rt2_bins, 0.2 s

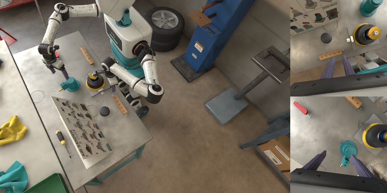R 550 -83 121, 0 0 -100, -52 85 0, 103. L 299 228 167, 0 0 -100, -15 -99 0, 31. Base. Camera 526 801 1203, -32 -34 -88, -83 56 8

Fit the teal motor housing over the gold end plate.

0 110 149 132 128 128 150 50 128 128 128 128 128 128 193 128 128 128
